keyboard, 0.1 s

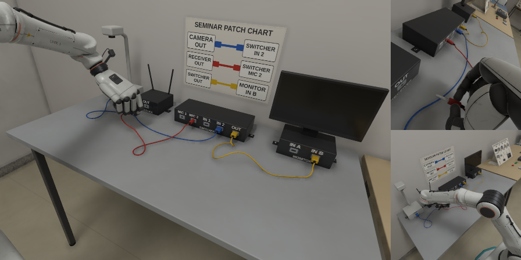R -243 421 802, 3 99 17, 91 4 -41, 0, tips 24 52 154, 26 80 157, 9 63 90, -15 60 80, -31 60 72. Base. Camera 467, 3 51 86, 100 -6 0

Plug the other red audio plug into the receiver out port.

> a2 f2 w3 l1
